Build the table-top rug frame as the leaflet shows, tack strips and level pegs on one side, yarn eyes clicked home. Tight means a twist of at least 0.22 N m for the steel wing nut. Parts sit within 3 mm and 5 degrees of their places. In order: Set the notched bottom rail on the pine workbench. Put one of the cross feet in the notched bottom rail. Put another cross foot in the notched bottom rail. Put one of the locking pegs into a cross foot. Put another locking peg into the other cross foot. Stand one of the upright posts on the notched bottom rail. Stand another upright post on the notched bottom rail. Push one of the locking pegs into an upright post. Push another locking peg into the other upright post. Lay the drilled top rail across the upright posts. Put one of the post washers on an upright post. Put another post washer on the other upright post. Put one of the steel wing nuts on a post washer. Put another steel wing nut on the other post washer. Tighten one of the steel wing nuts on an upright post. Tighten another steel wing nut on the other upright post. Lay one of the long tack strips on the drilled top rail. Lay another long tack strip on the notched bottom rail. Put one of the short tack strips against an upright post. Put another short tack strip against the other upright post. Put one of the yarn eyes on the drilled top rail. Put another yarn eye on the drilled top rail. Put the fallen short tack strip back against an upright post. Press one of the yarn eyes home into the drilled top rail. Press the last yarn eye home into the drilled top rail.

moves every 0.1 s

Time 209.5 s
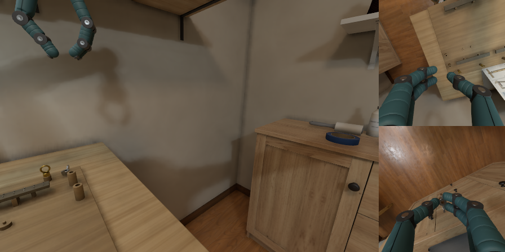C515 R679533297497600506473494596006t500487645i512509646m488511646e637461235 L445487332502600500405502468018t500518645i512483646m488483647e398445275 E500515

L468540524501504500500e490518499
L470543522501504500500e493518501
L473545520501504499500e494520501
L475546519501503499500e496521502
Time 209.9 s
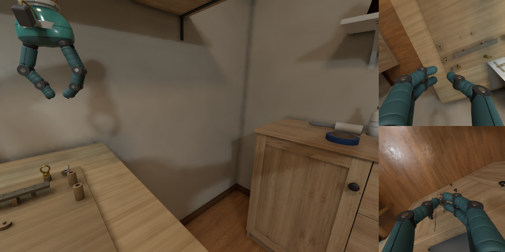C515 R679533297497600506473494596006t500487645i512509646m488511646e637461235 L432506341503600501404503473018t500518645i512483646m488483647e395454275 E500515

L476548519500503500500
L477550518500503500500
L479549517501503499500
L480550516501503499500
